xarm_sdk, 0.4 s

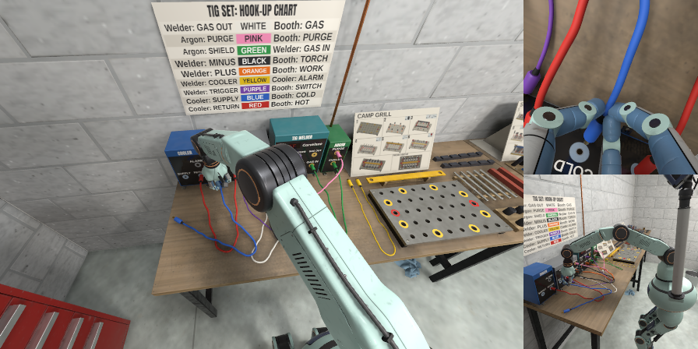R 602 306 66, 12 -1 -99, 5 100 0, 2, tips 0 -15 147, 4 3 148, -5 4 143. Base. Head -8 46. Camera 52 199 685, 69 -10 -72, -14 -99 0
arm.set_servo_cartesian([602.5, 306.4, 66.5, -179.8, 7.0, 177.0])
arm.set_gripper_position(12)
arm.move_thumb(0.0, -15.1, 146.8)
arm.move_index(4.1, 3.2, 147.6)
arm.move_middle(-5.3, 4.3, 142.8)
base.move(0.0, 0.0, 0.0)
head.move(-7.9, 46.0)

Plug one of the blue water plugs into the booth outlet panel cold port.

arm.set_servo_cartesian([608.4, 304.9, 70.6, -179.8, 6.6, 176.1])
arm.set_gripper_position(0)
arm.move_thumb(0.0, -14.1, 146.8)
arm.move_index(2.1, 1.2, 146.6)
arm.move_middle(-8.3, 4.3, 146.8)
